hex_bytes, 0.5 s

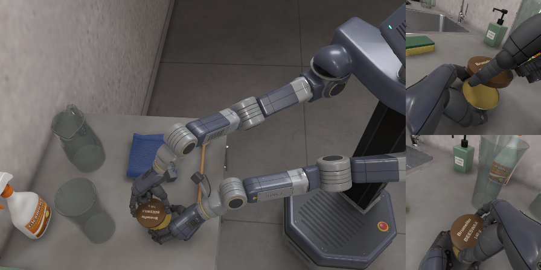R -211 972 430, 6 90 -44, -100 2 -9, 53, tips 16 1 125, 14 92 126, 6 45 63, -10 43 56, -22 42 50. L -191 1040 430, -73 61 32, 45 8 89, 71, tips 16 -5 125, 24 -91 125, 7 -90 125, -10 -43 56, -22 -42 51. Camera 1969, -6 82 57, 100 7 0

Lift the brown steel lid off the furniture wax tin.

59A9F17437B27A98249987E36C685D7DA93B8658007FF7F380080080080080080080180080180080080069D7DA96088280E73E82580974882B800800800800800800
